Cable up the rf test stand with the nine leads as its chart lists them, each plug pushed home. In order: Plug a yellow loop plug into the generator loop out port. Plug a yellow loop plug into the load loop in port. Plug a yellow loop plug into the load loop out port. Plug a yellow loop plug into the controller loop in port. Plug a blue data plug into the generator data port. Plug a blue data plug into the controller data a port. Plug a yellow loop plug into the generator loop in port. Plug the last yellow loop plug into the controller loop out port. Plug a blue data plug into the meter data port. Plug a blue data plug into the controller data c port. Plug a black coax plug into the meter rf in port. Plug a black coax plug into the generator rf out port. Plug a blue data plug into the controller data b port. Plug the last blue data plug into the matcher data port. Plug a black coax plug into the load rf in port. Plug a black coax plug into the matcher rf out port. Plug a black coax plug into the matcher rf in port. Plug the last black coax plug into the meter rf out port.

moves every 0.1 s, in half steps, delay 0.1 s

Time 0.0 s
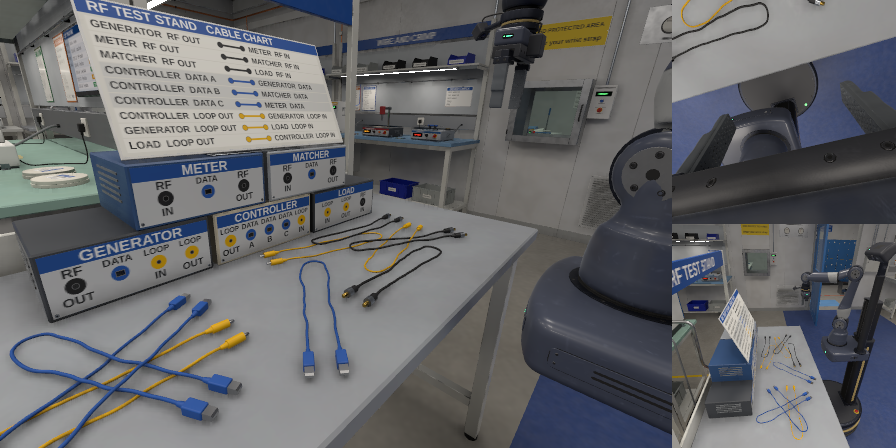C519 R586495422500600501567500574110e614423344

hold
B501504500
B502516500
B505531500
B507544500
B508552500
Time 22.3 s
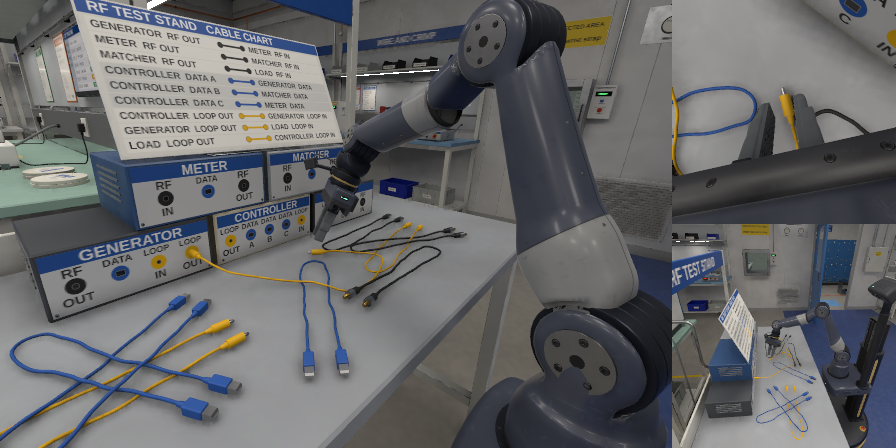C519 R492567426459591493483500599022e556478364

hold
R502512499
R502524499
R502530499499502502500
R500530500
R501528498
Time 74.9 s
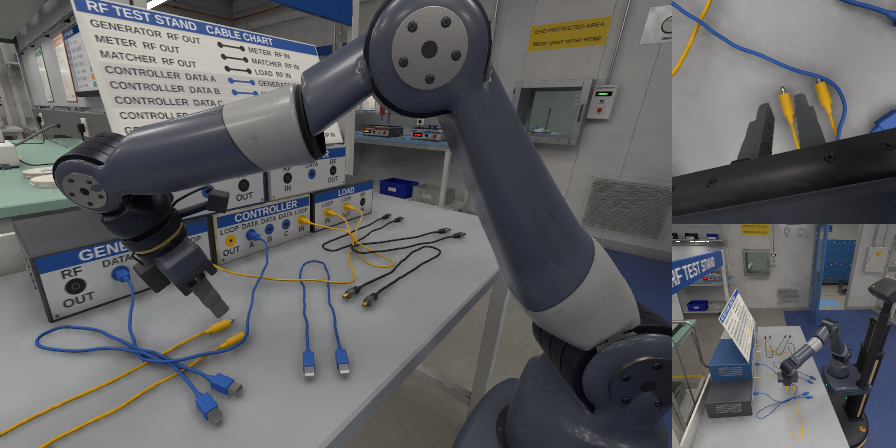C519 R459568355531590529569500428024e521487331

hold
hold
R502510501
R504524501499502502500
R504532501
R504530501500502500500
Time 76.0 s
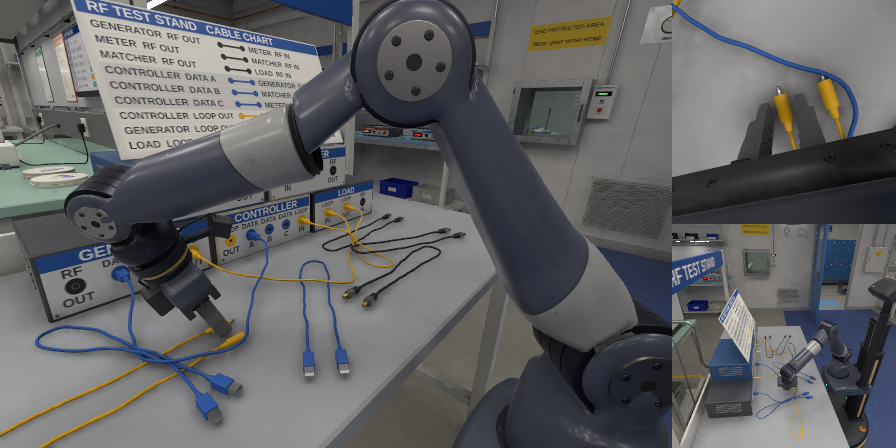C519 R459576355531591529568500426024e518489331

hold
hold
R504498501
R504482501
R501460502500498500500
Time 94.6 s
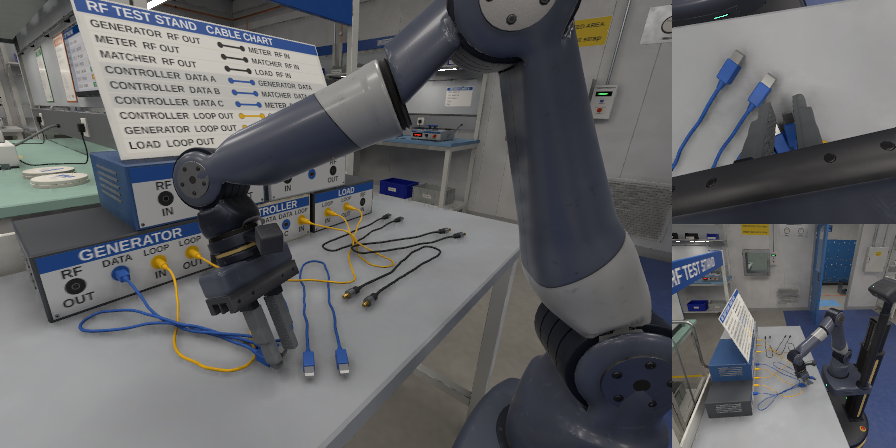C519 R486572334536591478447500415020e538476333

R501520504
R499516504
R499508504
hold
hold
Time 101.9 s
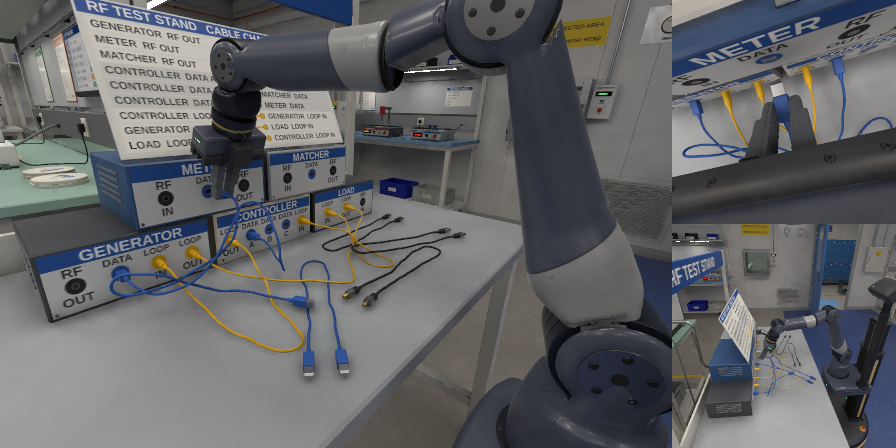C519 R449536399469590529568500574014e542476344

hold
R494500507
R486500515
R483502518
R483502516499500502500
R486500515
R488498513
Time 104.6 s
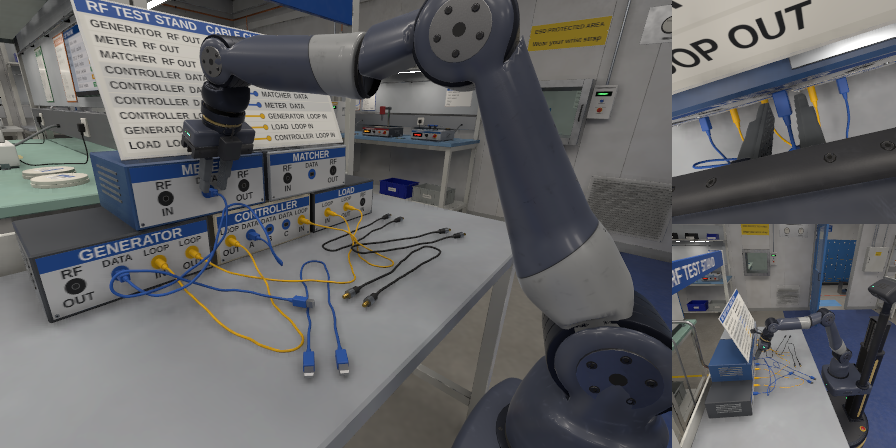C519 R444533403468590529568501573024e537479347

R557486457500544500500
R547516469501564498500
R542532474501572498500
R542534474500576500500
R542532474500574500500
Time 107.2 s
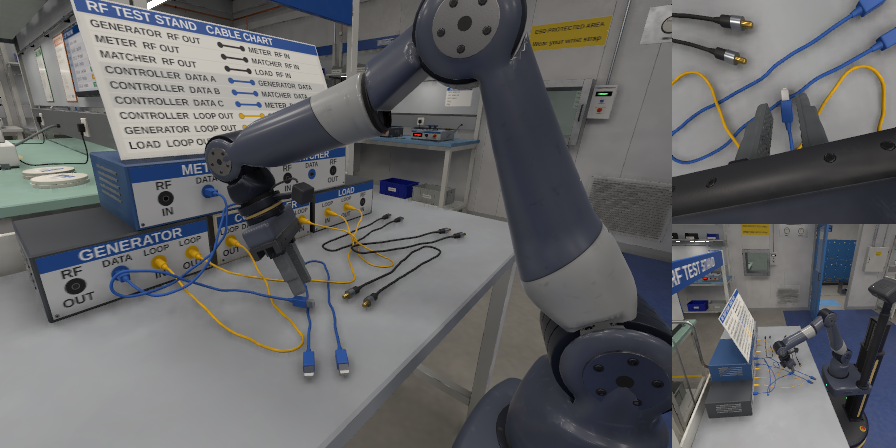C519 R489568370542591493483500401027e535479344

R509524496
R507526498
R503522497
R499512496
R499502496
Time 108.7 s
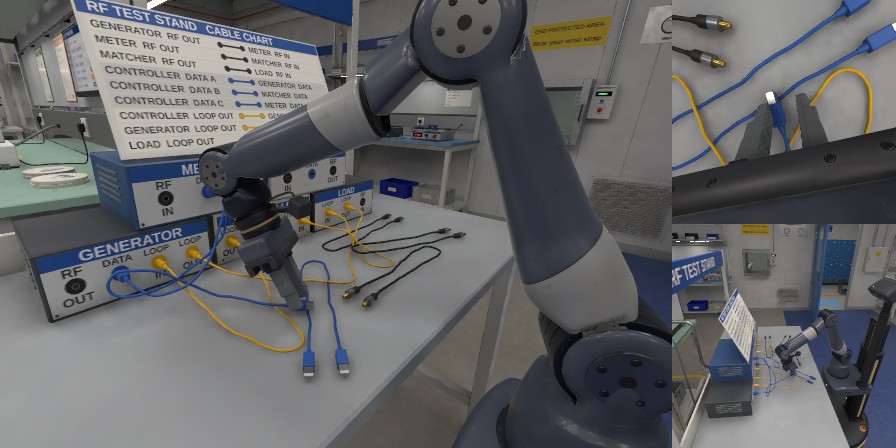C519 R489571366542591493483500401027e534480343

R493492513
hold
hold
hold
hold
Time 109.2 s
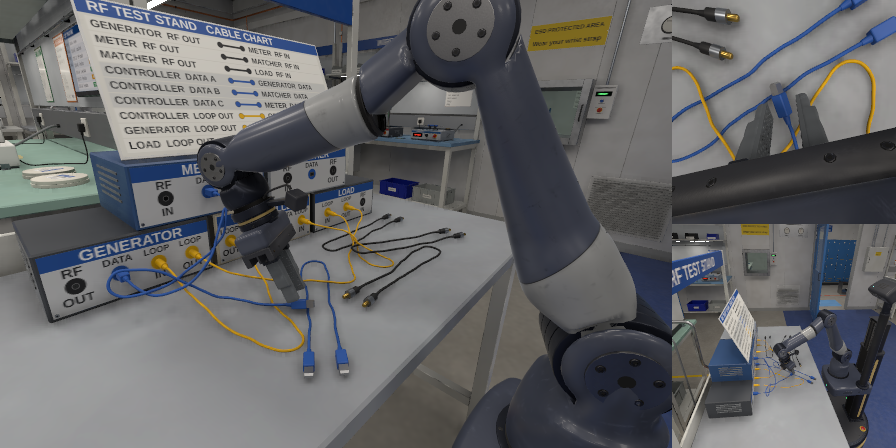C519 R487570368541591493483500401027e534480344

R513498499500494500485
R521498497500490500473
R517500498500492500500
R508504500
R502508501
R502508501
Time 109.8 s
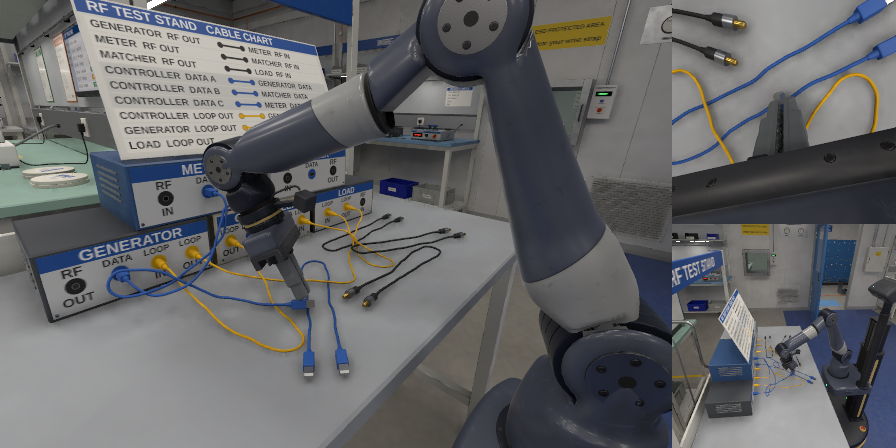C519 R490570367542591495488500401000e535479343

R502506501
R502504501
R503502505
R504500509
R503498513
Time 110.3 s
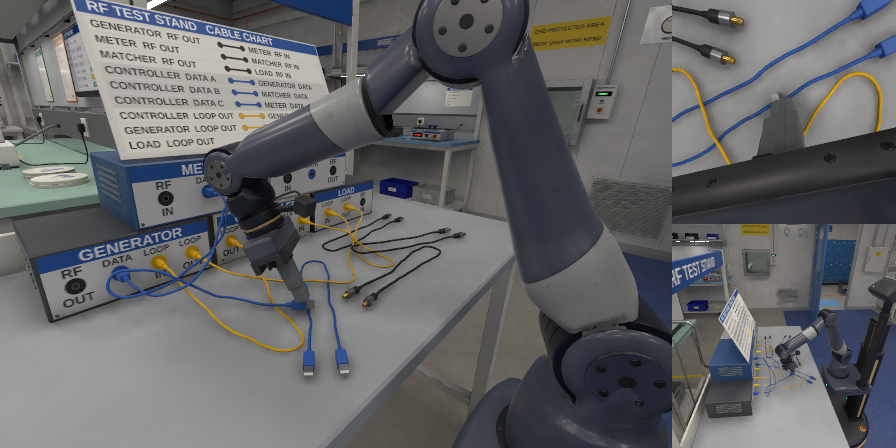C519 R490572368542591495488500401000e535479343

R503498513
R503500511
R503504511
R503506511
R502508509
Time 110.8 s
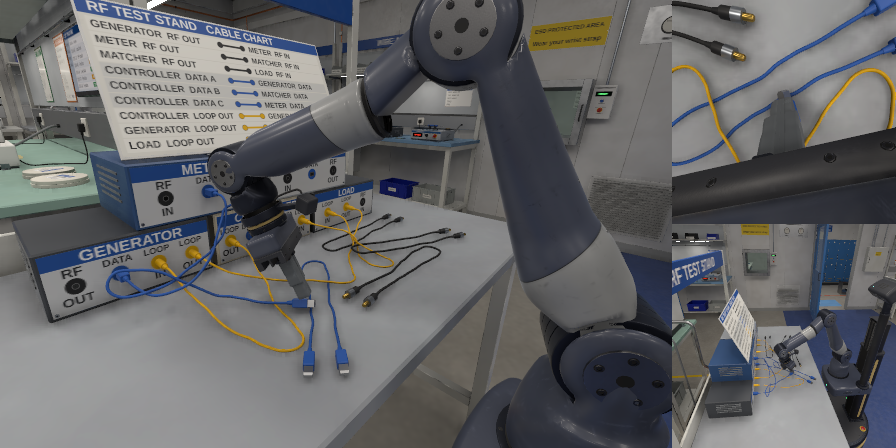C519 R490572371542591495488500401000e534480345

R503508505
R502506501
R501498498
R501490496500500500524
R497484495
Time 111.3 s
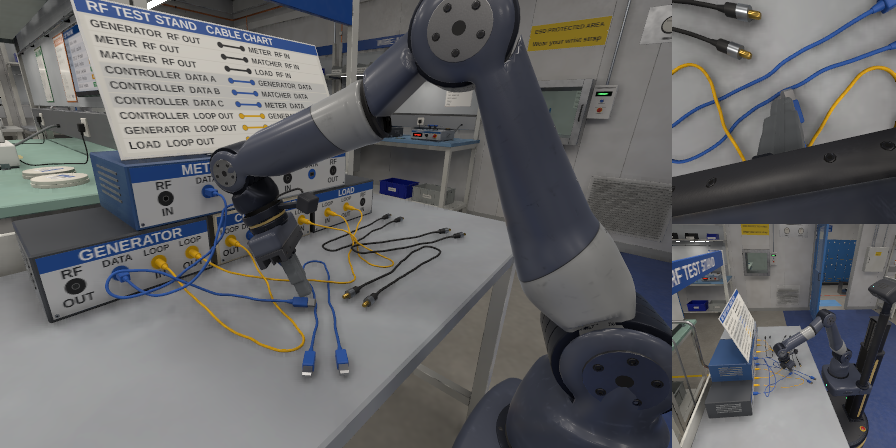C519 R490572372542591495488500401000e534480345

R493484496
R491492496
R493500496
R496502499
hold
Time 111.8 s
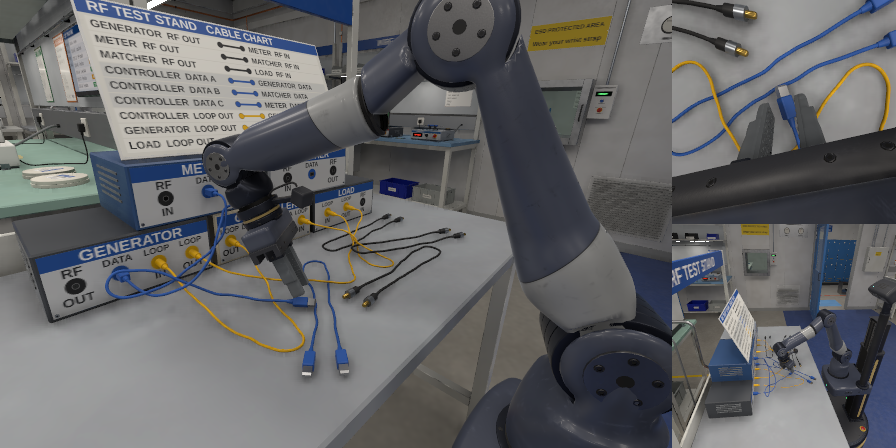C519 R488569371542591495488500401024e534480344

hold
hold
R502500501508494500500
R502502501517488498500
R502502499523484498500
R502504501527480499503
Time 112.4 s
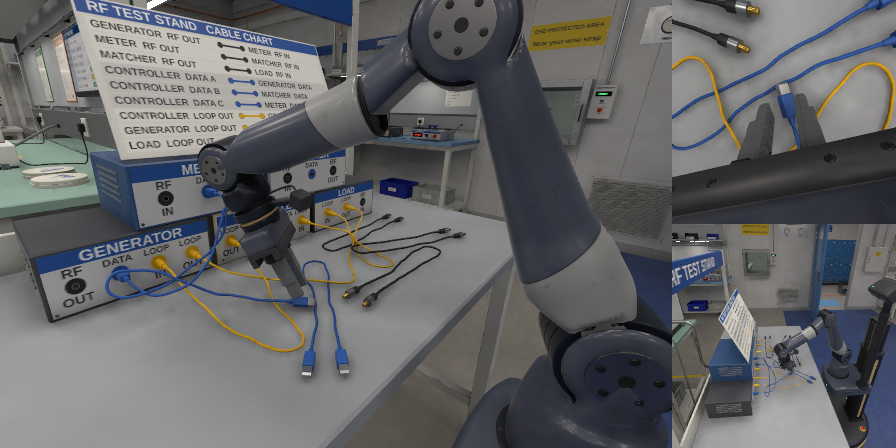C519 R488570371543590502493506400024e534480343

R502510501525480500500
R502516501520484501500
R502520501513492499500
R502520501506498500500
R502514501
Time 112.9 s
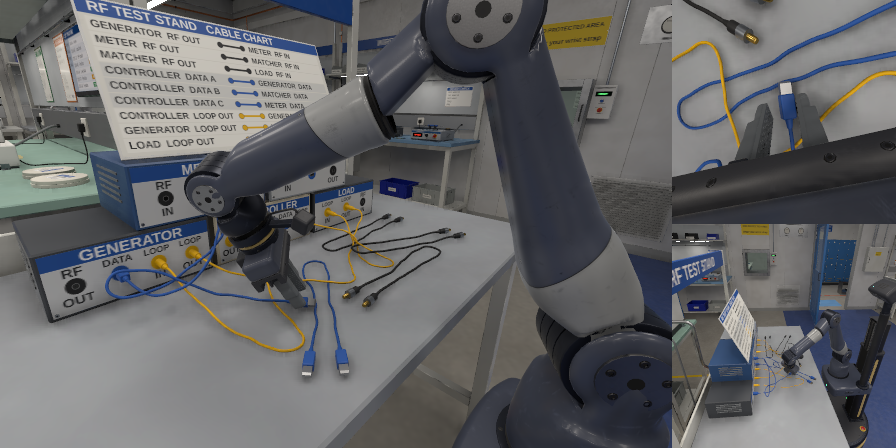C519 R488573371541588526507525404027e534479338

hold
hold
R502502501500500500480
hold
hold
hold
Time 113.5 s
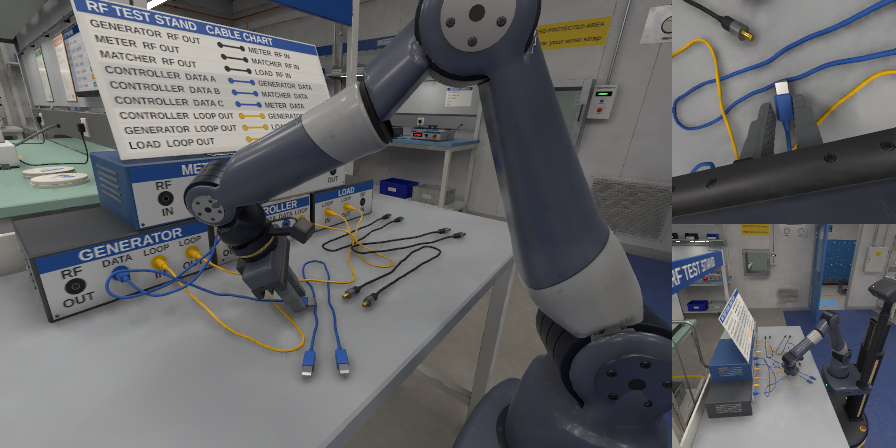C519 R488575371541587527507526404015e533479338

R502498501
hold
R502494501496496501500
R502486501490492499500
R502478501486486498500
R502474501484482498500
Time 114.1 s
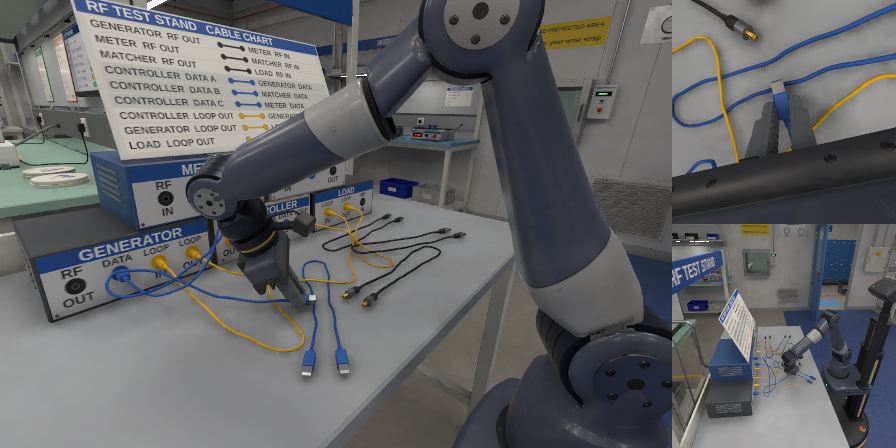C519 R488574371540588524511522403014e534479338

R502472501482484497500
R501476502484486498500
R501484502490490499500
R502492501496494499500
R502496501498498499500
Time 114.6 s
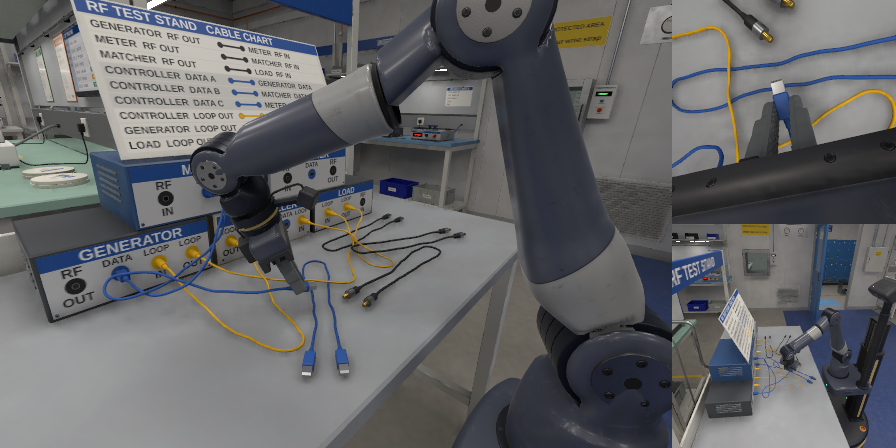C519 R488568371539590518524509403014e537477338

hold
R502500501
hold
hold
R502500499
hold
R502500501
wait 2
R504496507500490500500
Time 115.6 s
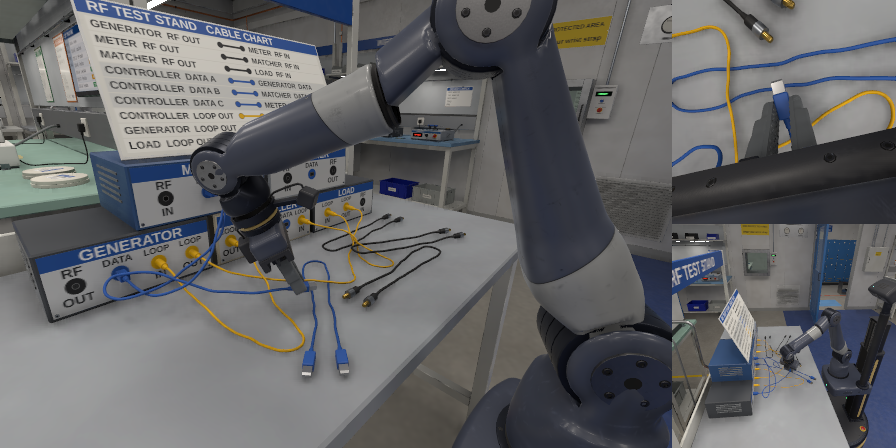C519 R488568371539590518525509403014e537477339

R508492517500478500500
R511488528498462499500
R515484539498448499500
R518482544498440499500
R517480546498438499500
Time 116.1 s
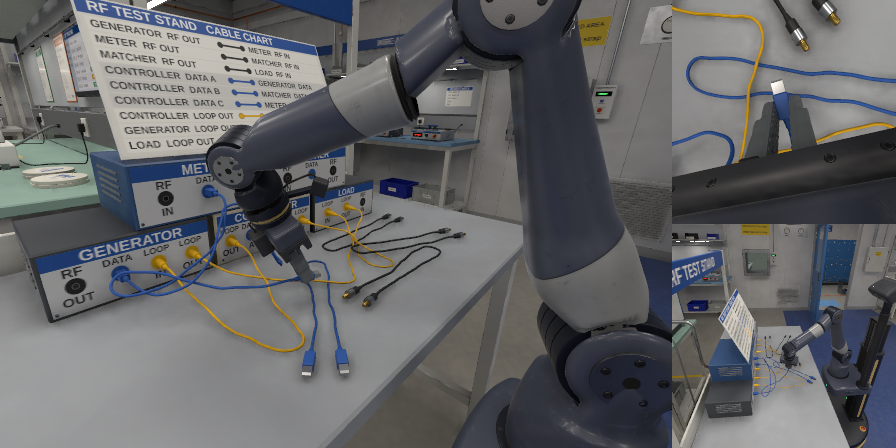C519 R490566378532590529554507416014e542475338

R515480545499438498500
R515480545499438498500
R514480549499436498500
R511478554499436498500
R504474565499434498500
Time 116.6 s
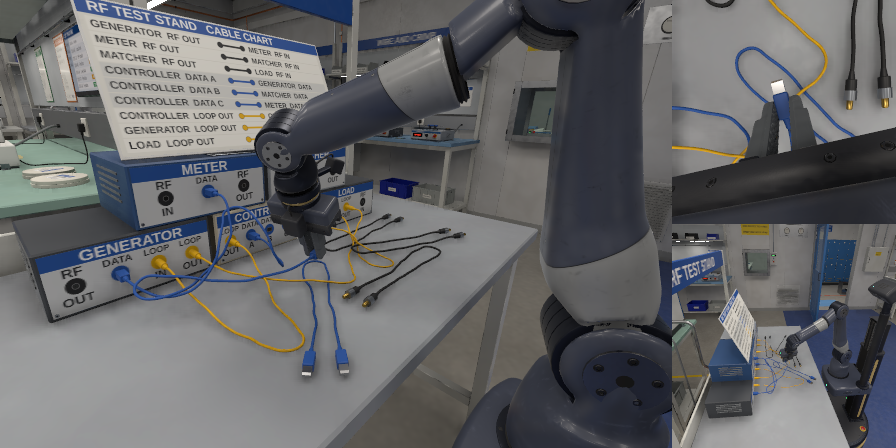C519 R494560393510590542594505467014e556470336

R497470576499432496500
R487464588501432496500
R481464596503430497500
R481464598503430497500
R482472592503430497500
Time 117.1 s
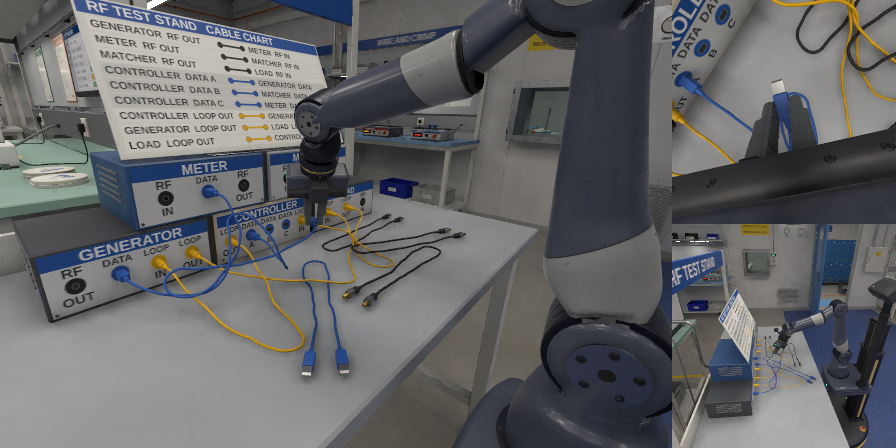C519 R490552414488590542597501524014e559469340

R485508573502428499500
R488546546504432499500
R483564533504452499500
R476562529502474499500
R475544526500488500500
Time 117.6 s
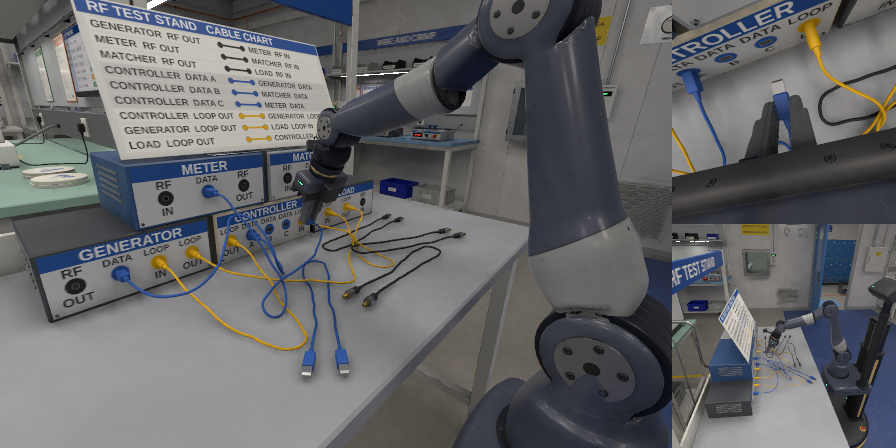C519 R485559430469589533570498571014e555473351

R478524521
R487510511
hold
hold
hold
hold
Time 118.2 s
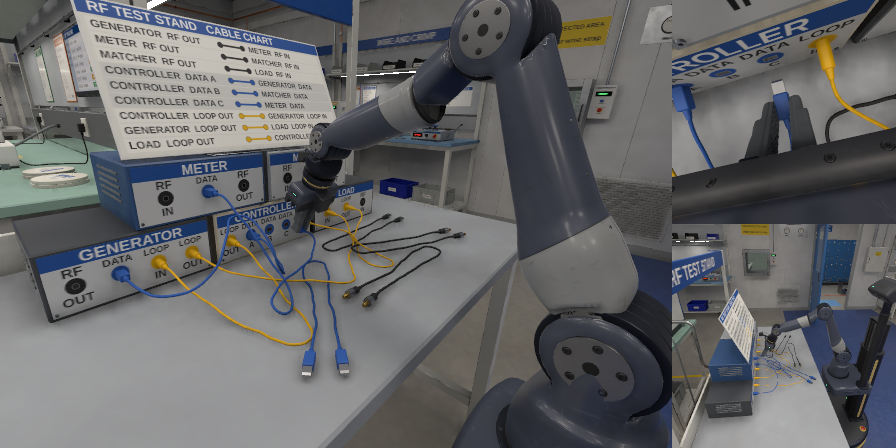C519 R481565434468589532568498573014e550477358

hold
hold
R502496499
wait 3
R494500509
R486500515498498499500
R483500518497498497500
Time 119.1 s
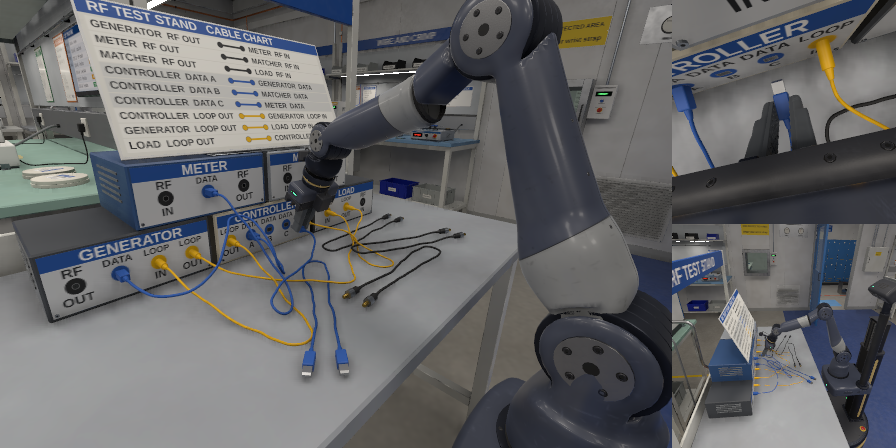C519 R481564434468589532568498573014e550477358

R483500516
R486500513
R488498513
R486498515
R483500518
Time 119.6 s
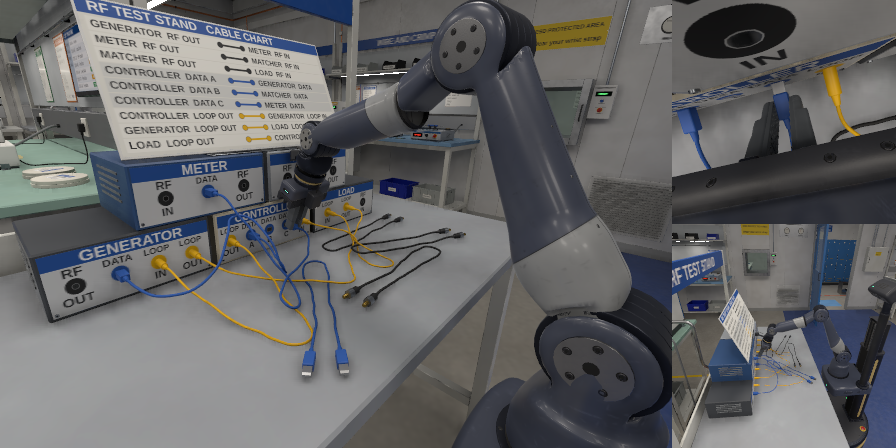C519 R476564438469590530567499574014e546480362

R480500520
R478500521
R483498518
hold
R494498509
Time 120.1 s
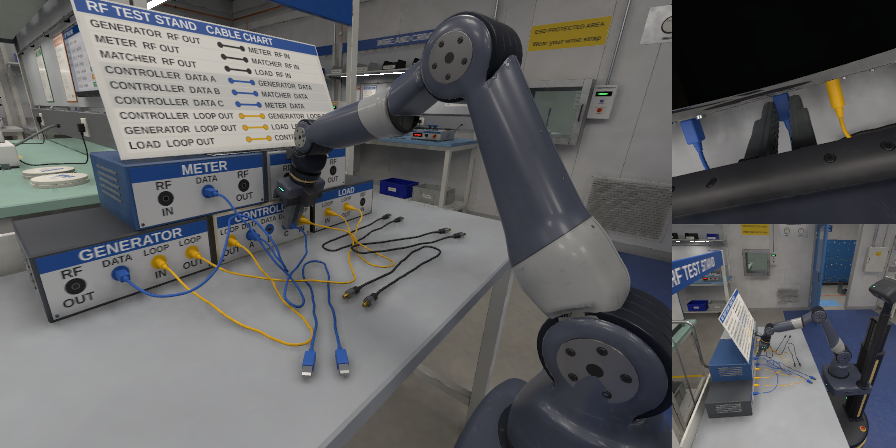C519 R474565440471592528567499574014e544483365

R499498502
R502498501
hold
hold
R499498502501500502510
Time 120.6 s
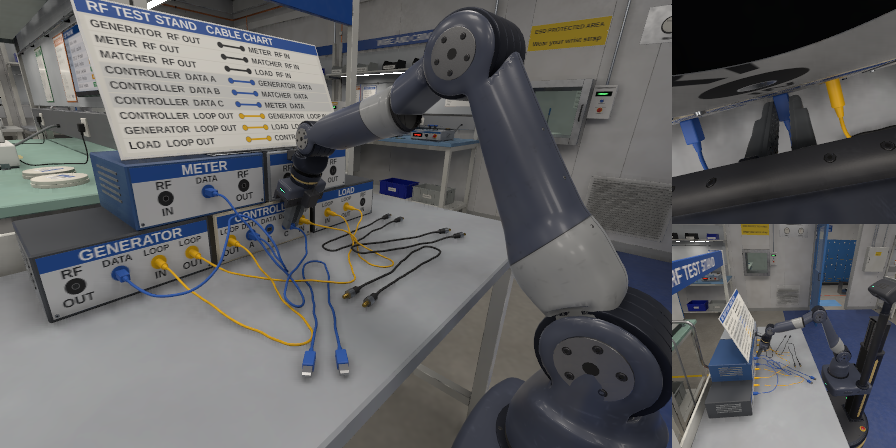C519 R474565440470591530567498574014e545482364

hold
hold
hold
R505496497
R508482492
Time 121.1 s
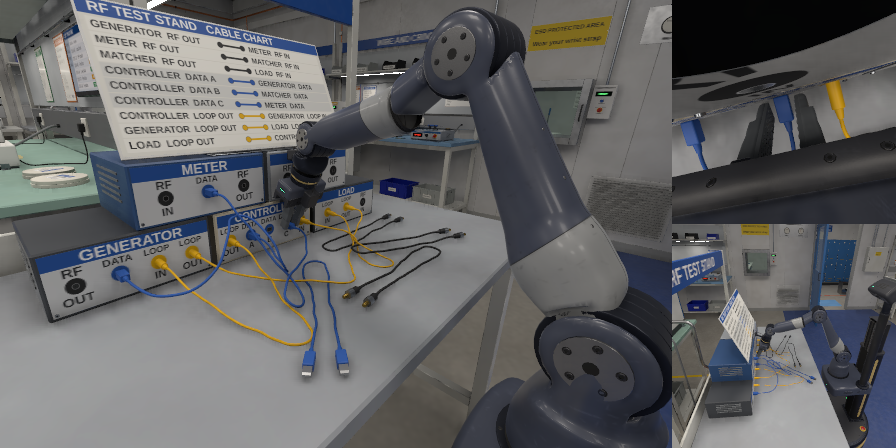C519 R474565440469590530567499574024e545482364

R516468486500498500500
R533456467500494500500
R549452447498488499500
R551470431498466499500
R547494421500444500500
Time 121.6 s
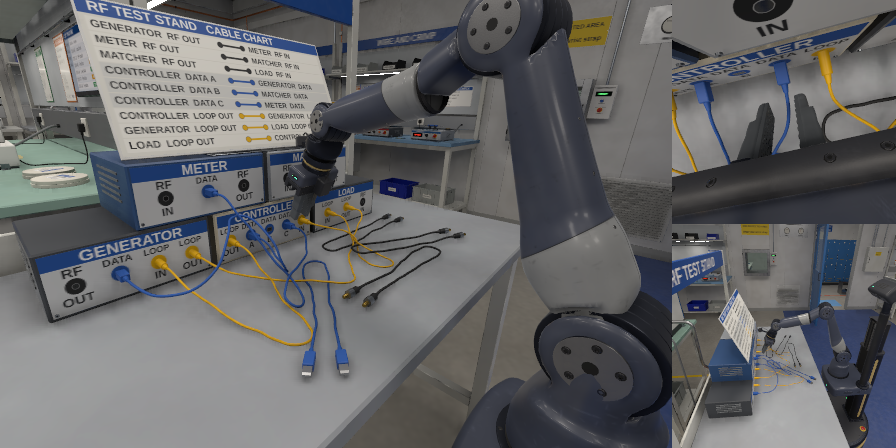C519 R482555431467590527561499579024e552476356

R545506417498432499500
R543508416498430499500
R545508415498428501500
R545508415498430501500
R545508417498430499500
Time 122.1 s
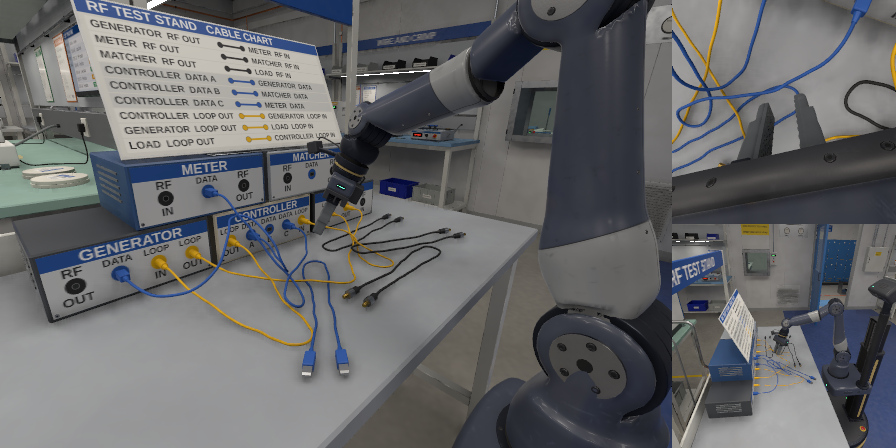C519 R495557409457590502503499600024e563470346

R545508417499430498500
R545508417498430499500
R544510418498430499500
R542520424498436499500
R535530437499446498500
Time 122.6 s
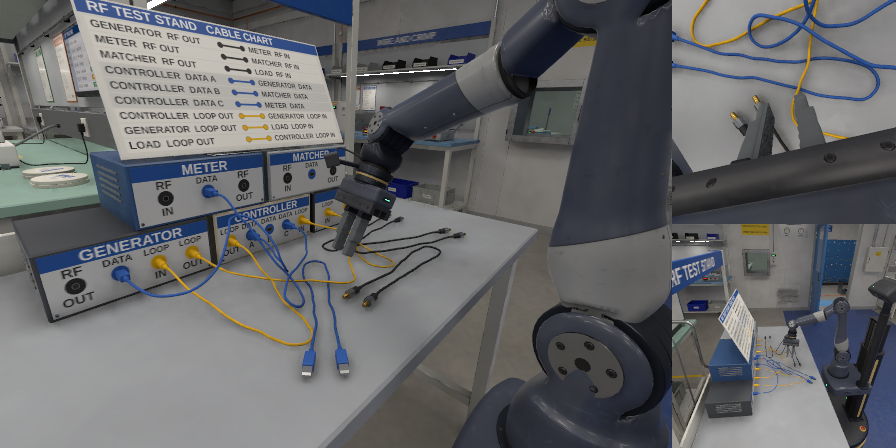C519 R507560387465591476442499582024e569468340

R522538462499468498500
R509536488498488499500
R502522499
hold
hold
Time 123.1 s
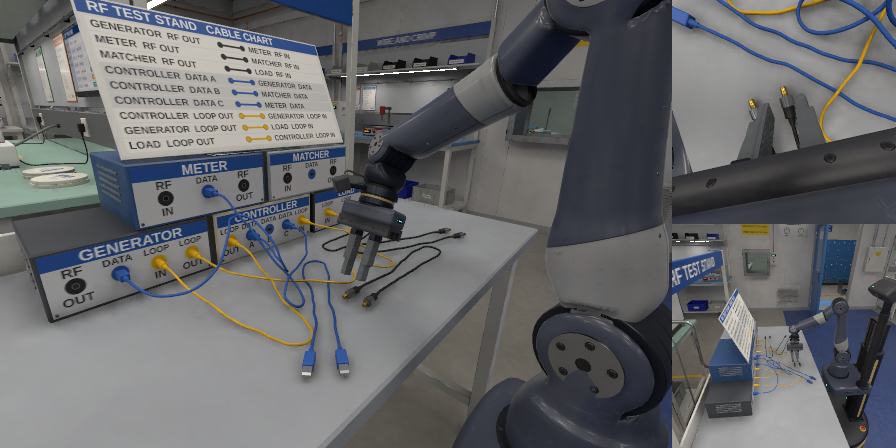C519 R510568380471591469427500568024e567468341

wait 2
R491504494
R483510485500500500496
R478518480
R479522478
R487524486
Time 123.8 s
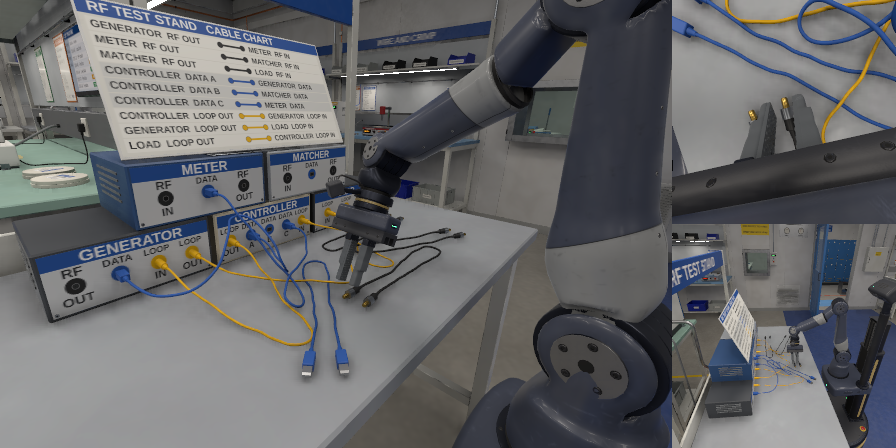C519 R507570378471591469427500568020e566468341

R495522495
R500518500
R502516501502500501505
R507510506
R512504511500500500500
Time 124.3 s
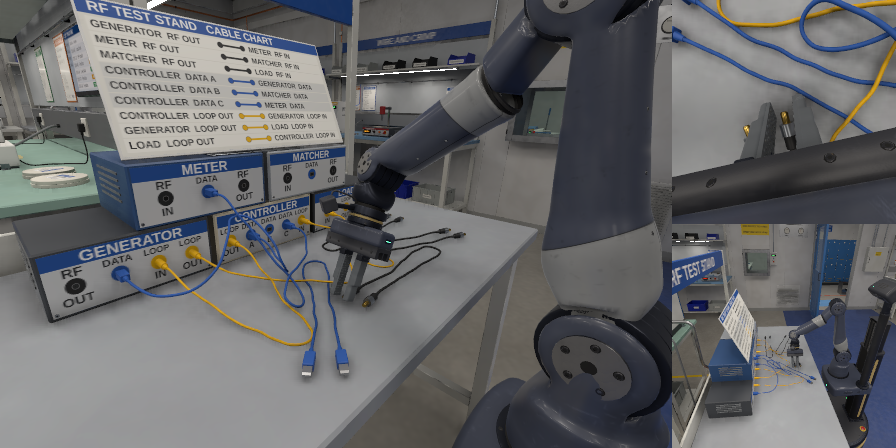C519 R505576376471591470427500569021e564469343

R517500515
R518500517
R516500517
R515502514
R510500509
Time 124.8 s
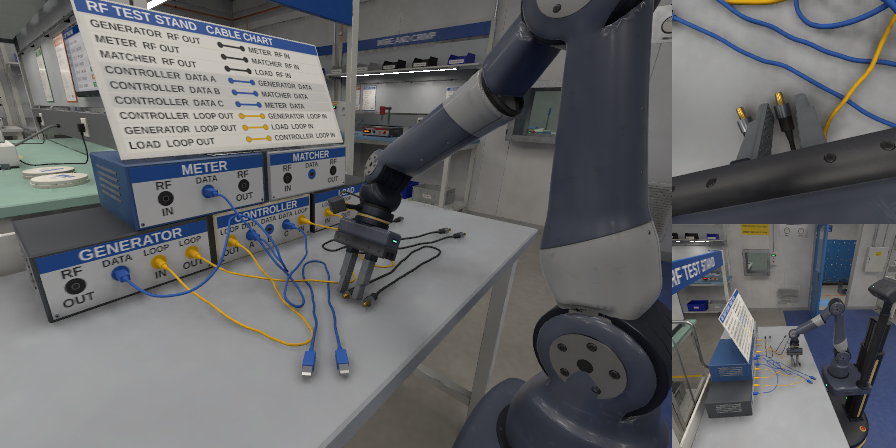C519 R509576380471591469427500568025e564470345

R505500503500500500482
hold
hold
hold
R499500498
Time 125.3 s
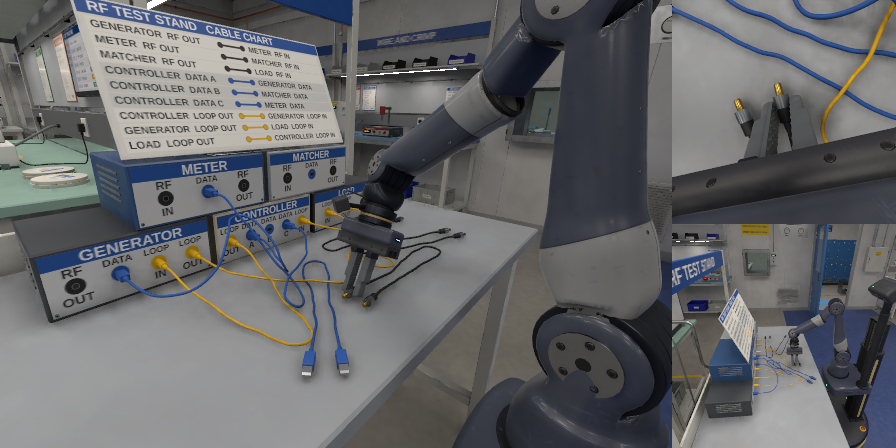C519 R510577381471591469427500569015e564470346

R490498489
R482494481
R477486476
R477476476
R486468484
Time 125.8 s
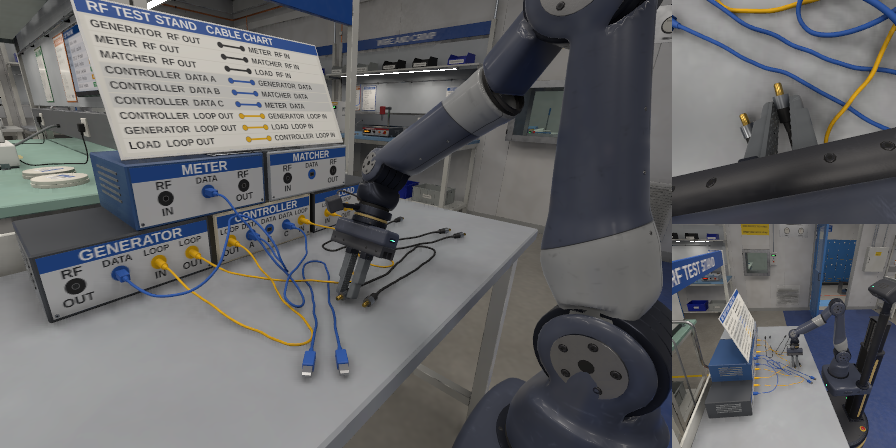C519 R507575377471591470427500569014e564469343

R497464495
R502476501500500500500
hold
hold
R500500500
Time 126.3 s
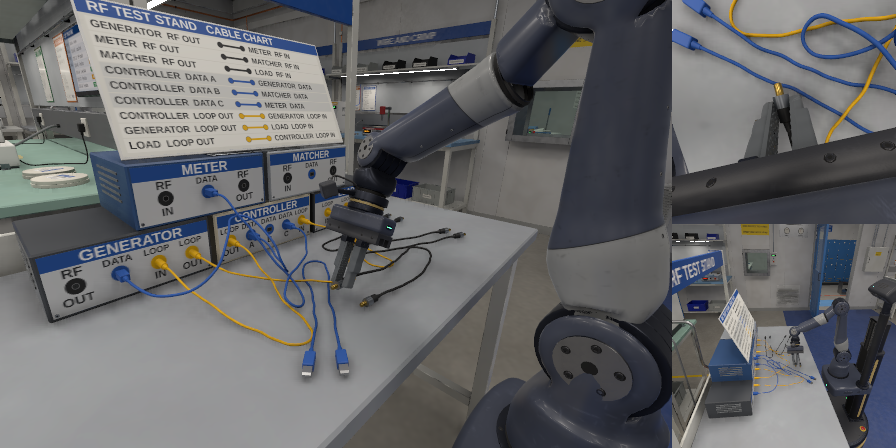C519 R505569375471591470427500569014e566468340

hold
hold
R499500502
hold
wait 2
R498480499500502500500
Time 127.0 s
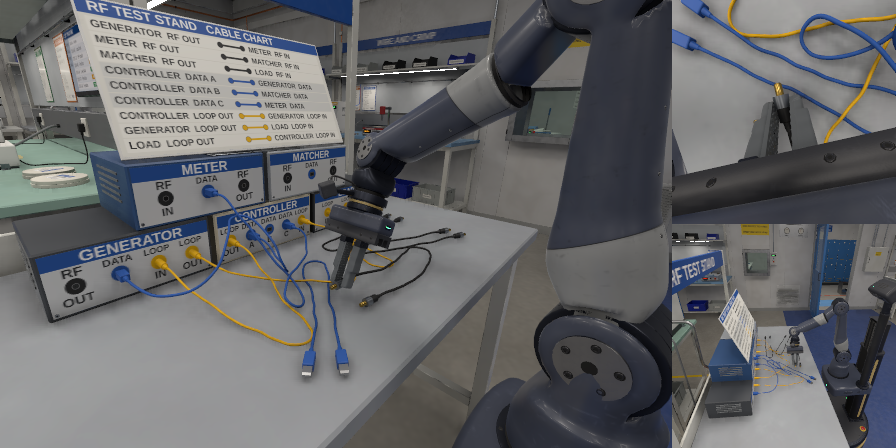C519 R505569376471591470427500569014e566468340

R489462501500508500500
R454454502500530500500
R418452505500554500500
R399452509500568500500
R394452510500572500500
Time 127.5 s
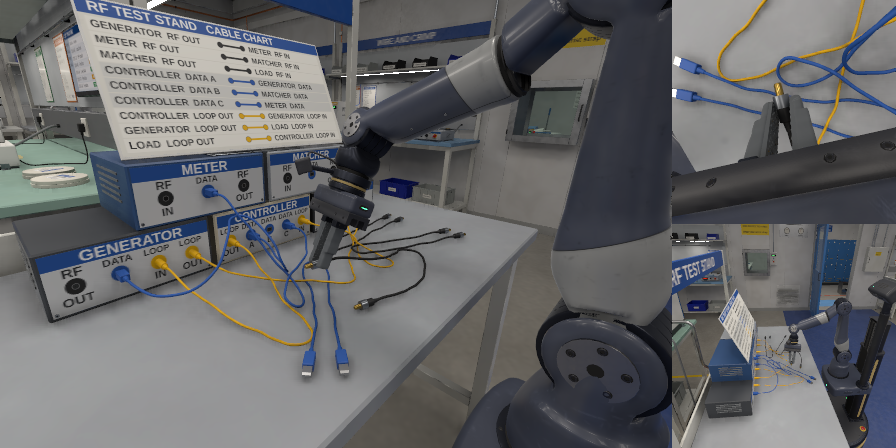C519 R492559376464591479450500586014e567468336

R390450511502574501500
R390450511502576501500
R392450509500576500500
R394452510500574500500
R392450511502576501500
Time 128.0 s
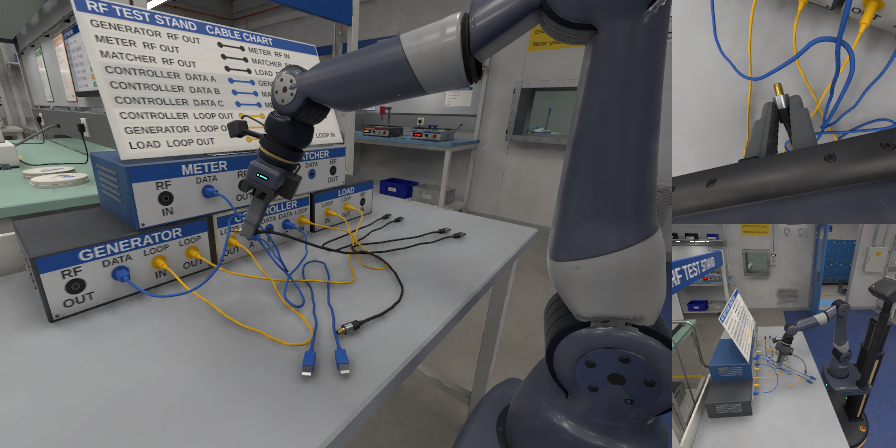C519 R463545378460591507517500599014e560469336

R396454512501572502500
R403464516501562502500
R415476523501550502500
R439492528499528502500
R464502528
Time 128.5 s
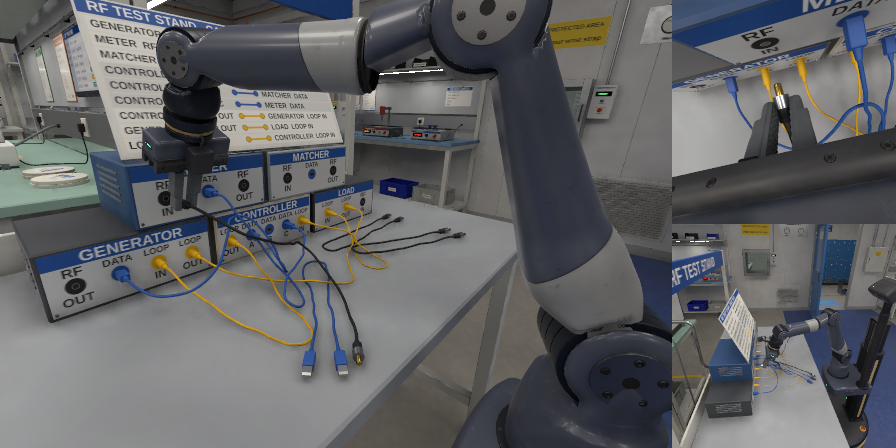C519 R437536383469591528566500575014e537477340

R485502519
hold
R504498499502500501500
hold
R502498501
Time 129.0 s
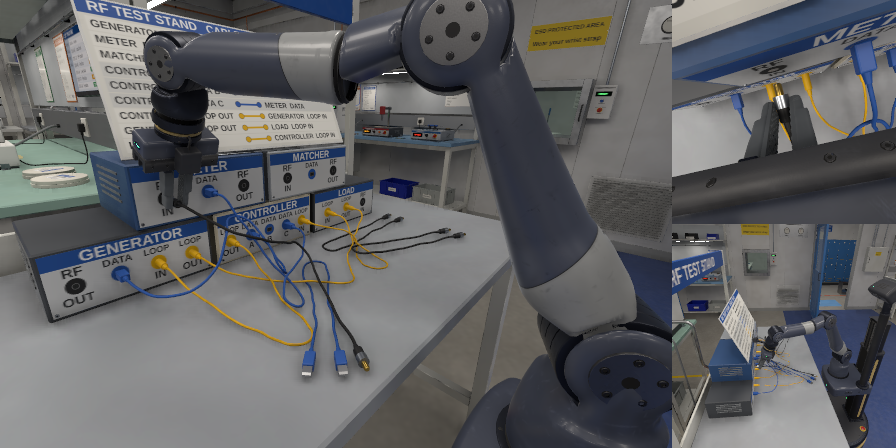C519 R433537385469591528567500574014e531481342

hold
hold
R496496507
R490496514
R488498515
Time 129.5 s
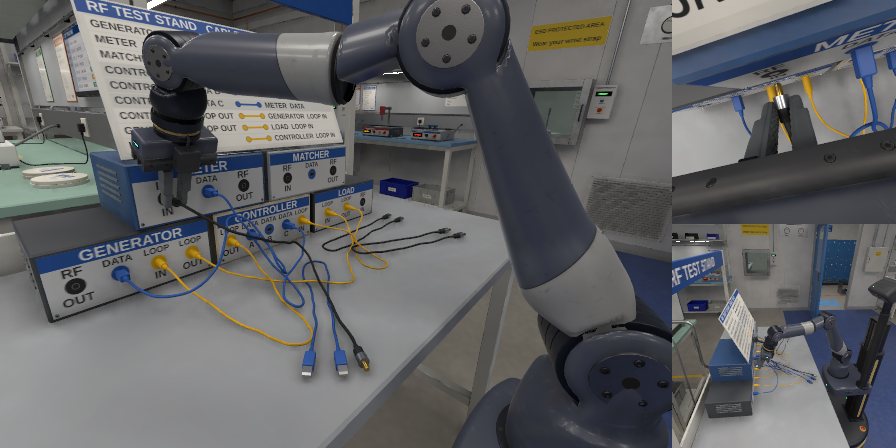C519 R432537387469591528567500574014e530482342

R490498514
R488498515
R485498519
R482498522
R479498524
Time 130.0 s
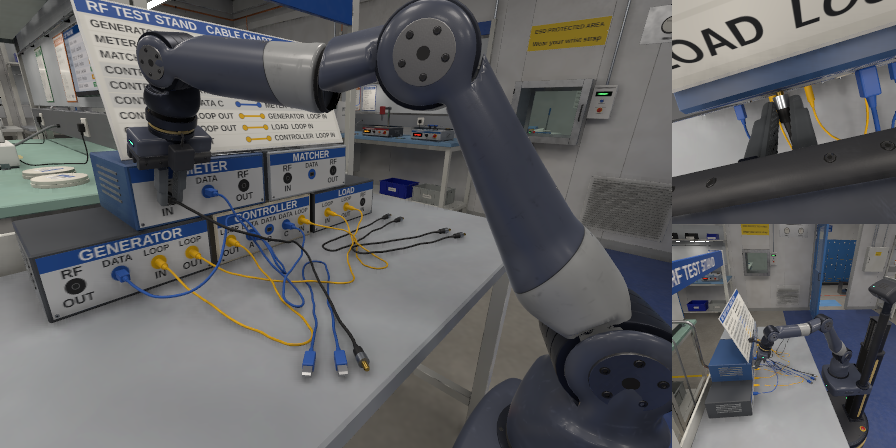C519 R429537390471592527567500574015e526485345

R485498519
R488498513
R496498507
R504498501
R504498499
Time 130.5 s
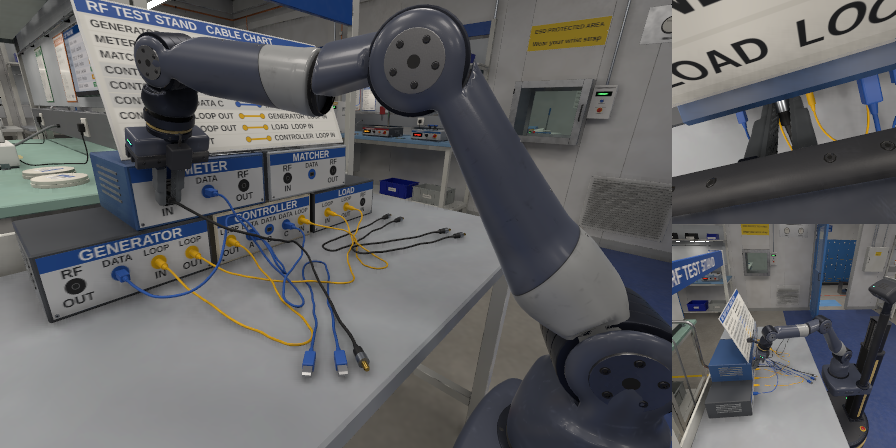C519 R428537390470592527567500574015e524487346

R504498499501500502500
hold
hold
R504496501500500500510
R504494501
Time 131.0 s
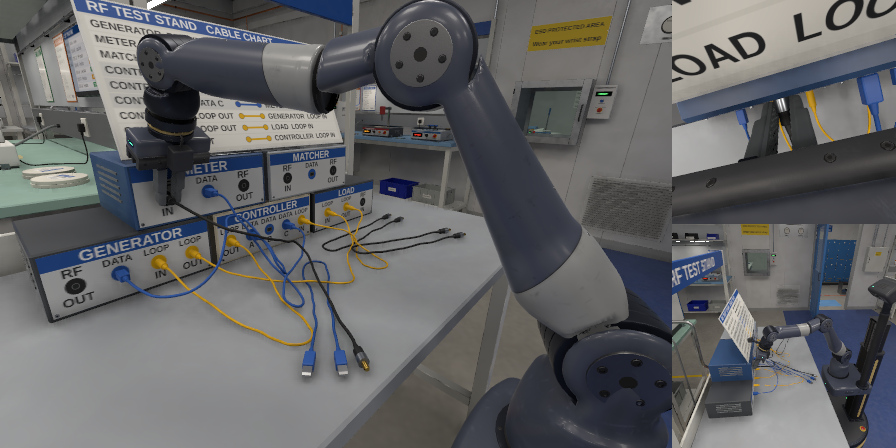C519 R428537390469591528567500574014e526485345

R509480496
R519466484500498500500
R542458465500490500500
R563460448500478500500
R574486445499456502500
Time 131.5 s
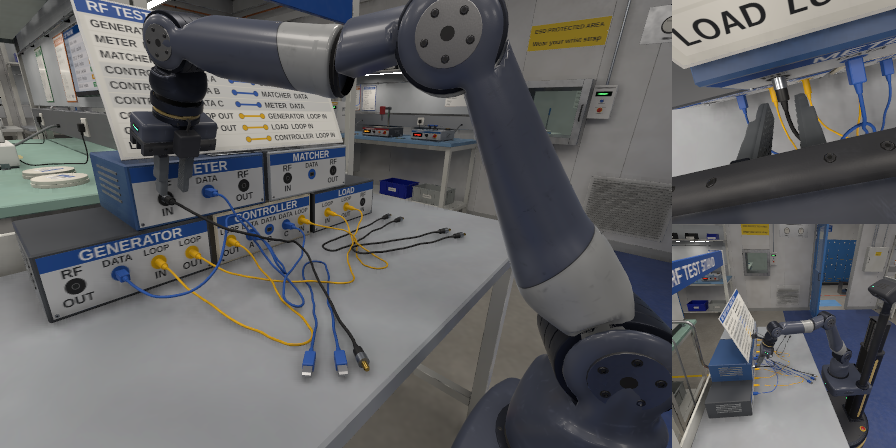C519 R434530385468591526563500578024e531482343

R575518451498436501500
R578532456498428499500
R578532454500426500497
R576530454500426500497
R577532452498424499500
